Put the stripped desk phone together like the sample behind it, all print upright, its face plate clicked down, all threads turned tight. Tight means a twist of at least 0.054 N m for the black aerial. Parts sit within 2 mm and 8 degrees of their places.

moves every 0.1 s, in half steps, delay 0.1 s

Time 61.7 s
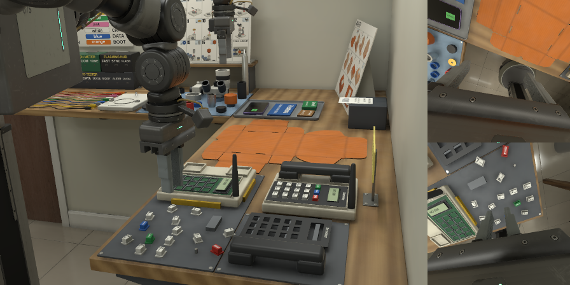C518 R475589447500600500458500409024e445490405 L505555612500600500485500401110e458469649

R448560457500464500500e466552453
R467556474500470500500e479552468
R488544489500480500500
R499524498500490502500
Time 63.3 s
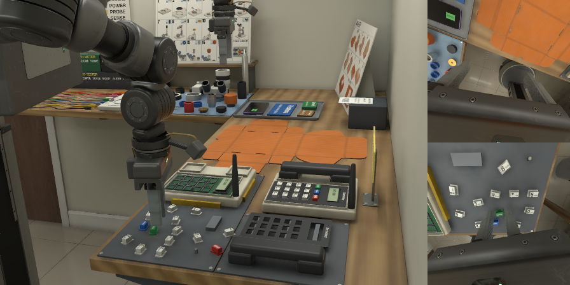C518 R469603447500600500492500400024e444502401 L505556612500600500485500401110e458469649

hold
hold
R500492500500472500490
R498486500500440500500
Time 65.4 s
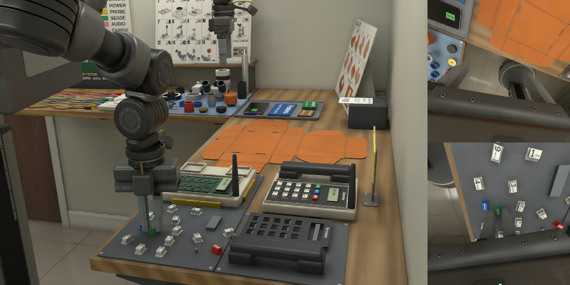C518 R466607446500600500600500491014e444504400 L505555612500600500485500401110e458468649

hold
R498500500500500500495
R500500500
hold
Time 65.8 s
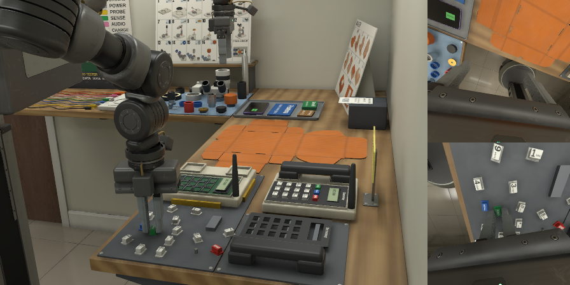C518 R466607446500600500600500491014e444505400 L505555612500600500485500401110e458468649

hold
hold
R500494500
R500486500500500500497
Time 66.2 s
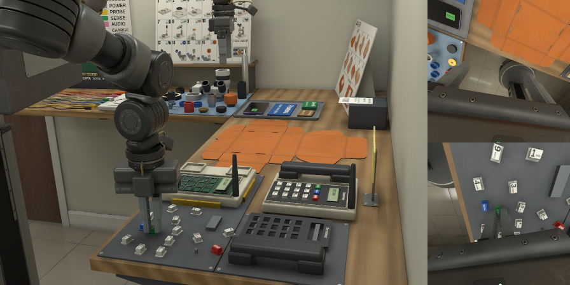C518 R466607446500600500600500491010e444505400 L505555612500600500485500401110e458468649

R503466507500502500500
R510450519500506500500
R527450545500508500500
R543460572500510502500e548466567
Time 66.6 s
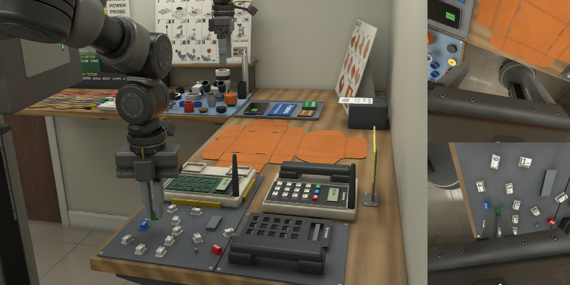C518 R468599449500600500599500489009e444500401 L505555611500600500485500401110e458468649

R553478590500512502500
R558492597500512500500
R556500597500510500500
R556500593500510500500
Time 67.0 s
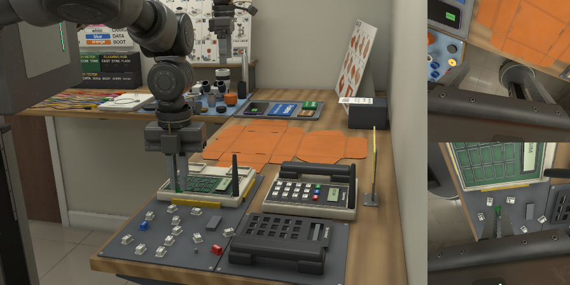C518 R479595468500600500598500480009e456496417 L505556612500600500485500401110e458469649

R556502593500512498500
R553504590500512498500
R543512572500508498500
R530522550500506500500
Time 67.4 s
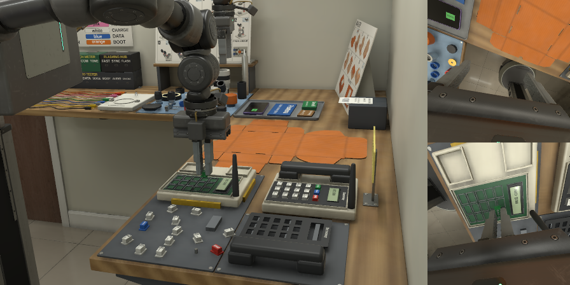C518 R491596488500600500596500472009e465499437 L505555612500600500485500401110e458469649

R515522524
R503518505
R500512498
R500504498
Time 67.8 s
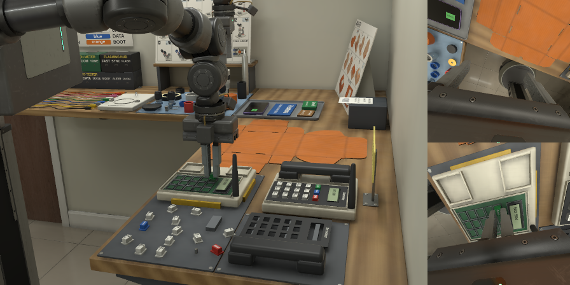C518 R494600492499600500596501470009e468503445 L505555612500600500485500401110e458469649

R500500500500500498500
hold
hold
R499504498
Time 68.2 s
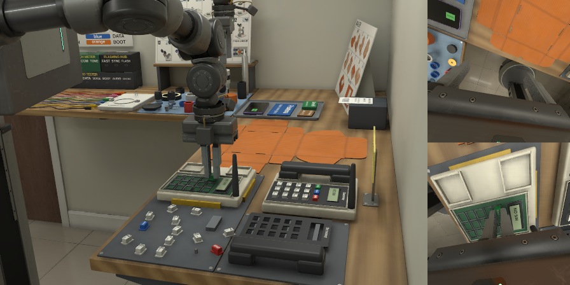C518 R494600493500600500596500471009e468503445 L505555612500600500485500401110e458469649

R499508498500500500505
hold
hold
hold
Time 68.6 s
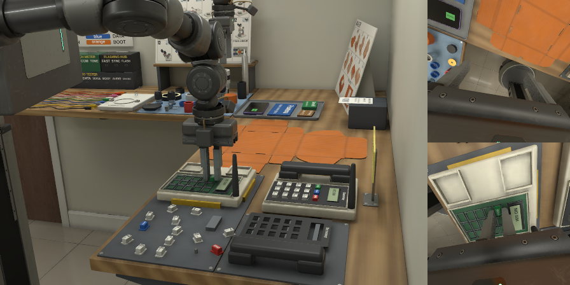C518 R494601492500600500596500470014e468504444 L505555612500600500485500401110e458469649

R500498500
R500490500
R501480496500504500500
R501474478500526500500
R503470453500552500500e487484458
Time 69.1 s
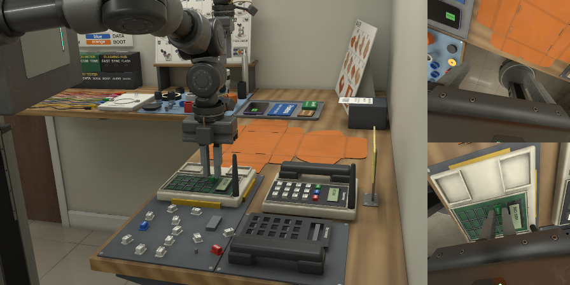C518 R494599492500600500595500469014e468503444 L505555612500600500485500401110e458469649

R505480425502574500500e480492436
R506492405502586500500e473500422
R505498397500592500500e469512419
R508498395500594500500e467514422
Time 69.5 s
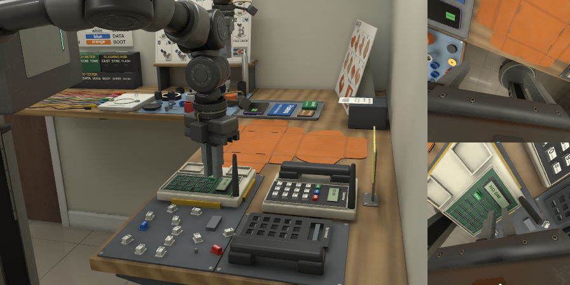C518 R495595477500600500569500427014e463501431 L505555612500600500485500401110e458469649

R507500397500594502500e466502433
R507500399500592502500e466490443
R507498399498592500500
R505500397498592500500
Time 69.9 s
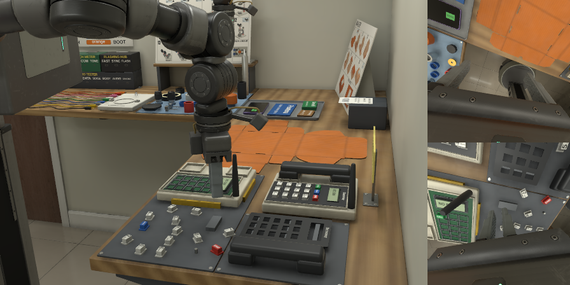C518 R496595455500600501505501400014e456502416 L505555612500600500485500401110e458469649

R505504397500592500500
R508508405500586500500
R504516431498568500500
R503520460498546500500
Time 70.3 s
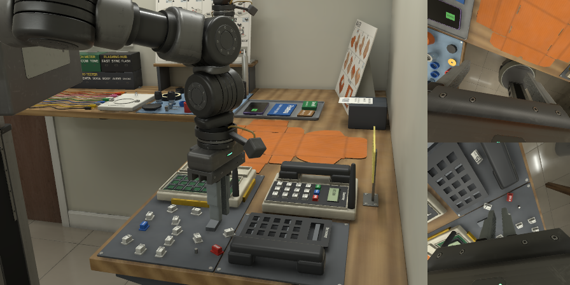C518 R498596433500600501441500419014e449505405 L505555611500600500485500401110e458469649

R502516482500524500500
hold
hold
hold
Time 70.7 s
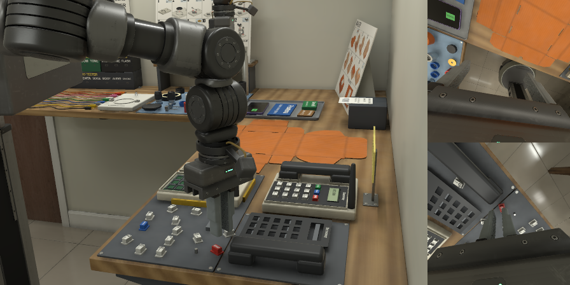C518 R498599428500600500425500434014e447508403 L505555612500600500485500401110e458469649

R500494502498470500510
R500488502498438500500e500476502
R498482500500416500500e498468501
R494482499500404500500e498470501
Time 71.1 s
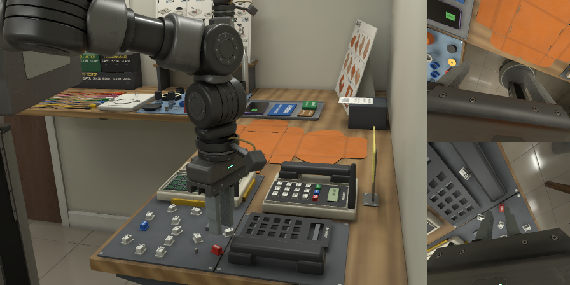C518 R498597428500600500448500415024e447506403 L505555612500600500485500401110e458469649

R492492500500400500500
R490502500500398500500
R490510500500398500500
R496514499500404500500
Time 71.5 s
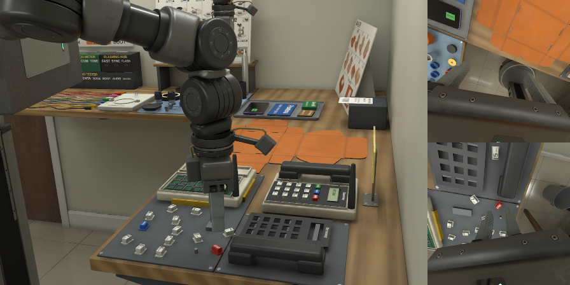C518 R496596428500600500520500402024e447501403 L505555612500600500485500401110e458469649

R498514500500424500500
R500508502500448500500
R500504500500472500500
hold
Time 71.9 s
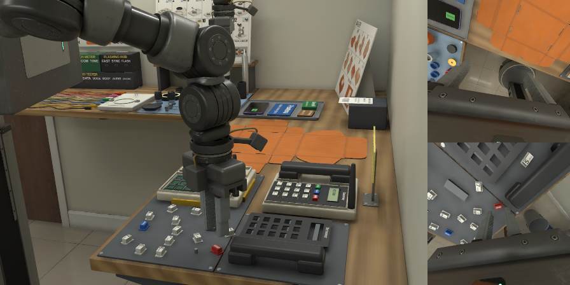C518 R496599428500600500565500424024e447500404 L505555612500600500485500401110e458469649

R498500500
R498500500500500500500
hold
R500502500
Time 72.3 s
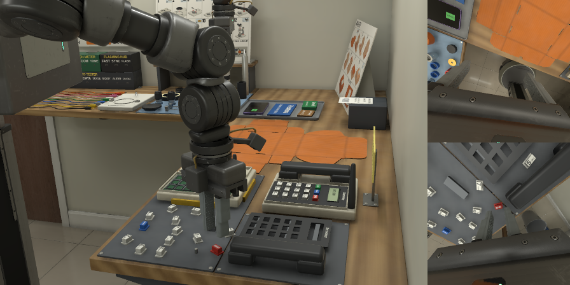C518 R496599428500600500566500425024e447500404 L505555612500600500485500401110e458469649

R500518502e503506503
R500534502e507514506
R500536500
R500530498
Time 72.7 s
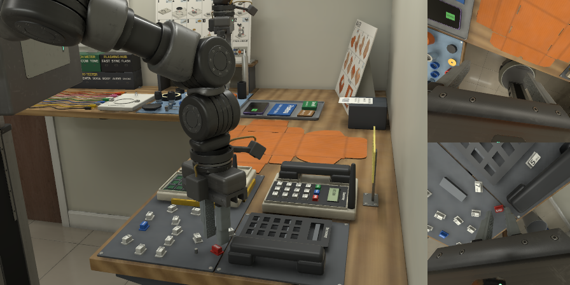C518 R496604428500600500566500425024e448502405 L505555612500600500485500401110e458469649

R500518500
R500508500500500500489
hold
hold
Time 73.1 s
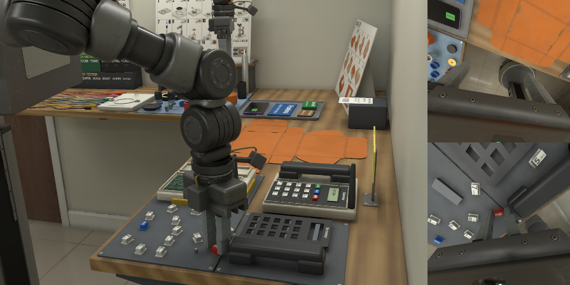C518 R496607428500600500566500425017e449504405 L505555612500600500485500401110e458469649

hold
hold
R500494500500500500497
R500486500
R500470500
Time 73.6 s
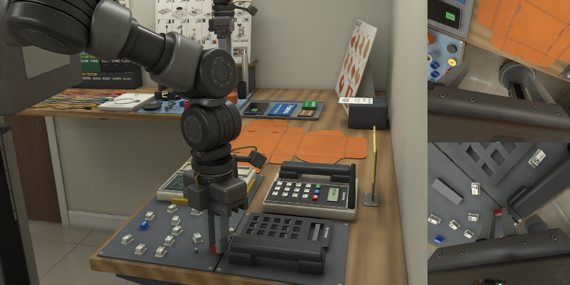C518 R496606428500600500566500425016e449504405 L505555612500600500485500401110e458469649

R499454504500502500500
R497446524500518500500
R494446546500536500500
R491464574500546500500
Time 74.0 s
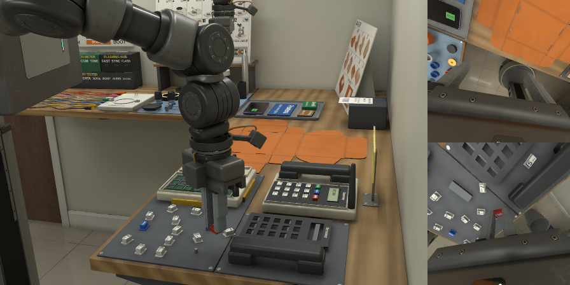C518 R495597431500600500559500419016e448499405 L505555611500600500485500401110e458469649

R491482592500550500500
R489496602500550502500
R490500604502552500500e537506552
R489502602502552500500
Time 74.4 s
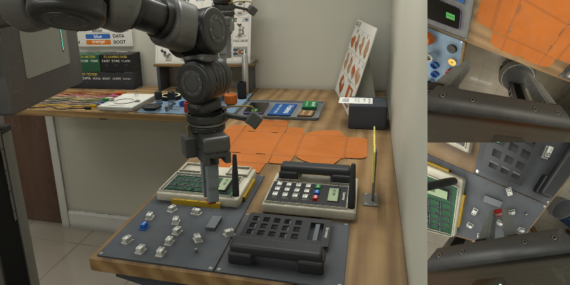C518 R493593451500600500526500404016e452498411 L505555612500600500485500401110e458469649

R489500600500552500500
R489504600500550500500
R489510594500546500500
R492522572502540500500
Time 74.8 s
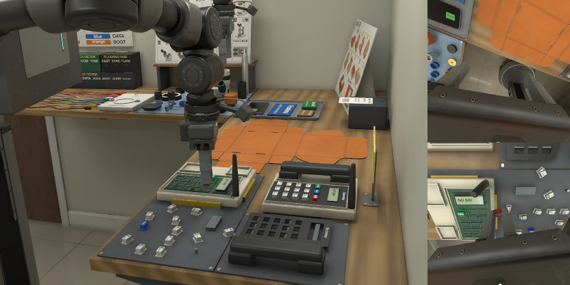C518 R491594473500600500489500401016e460500424 L505555612500600500485500401110e458469649

R494532544502530500500
R498528518500516500500
R499522504500506500500
hold
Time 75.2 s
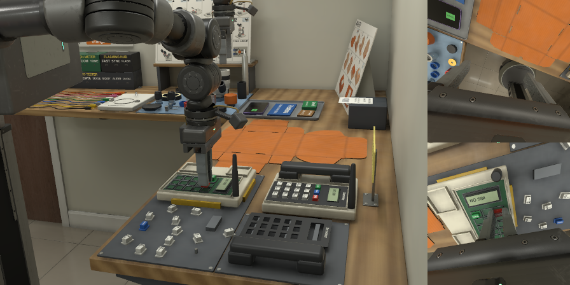C518 R490599481500600500471500404016e464506432 L505555612500600500485500401110e458469649

hold
hold
R500504500
R500510498500500500505
hold
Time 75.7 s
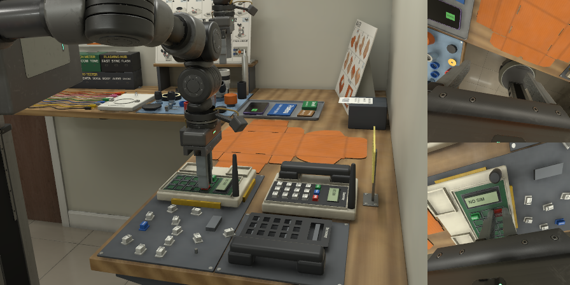C518 R490600481500600500471500404016e464507432 L505555612500600500485500401110e458469649

hold
hold
R500498500
R500490500
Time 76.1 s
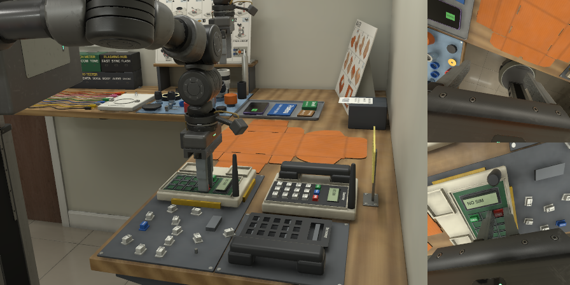C518 R490601481500600500471500404021e464508432 L505555612500600500485500401110e458469649

R499482498500496500504
R496478491500474500500
R494482480500450500500e491470486
R491488467500428500500
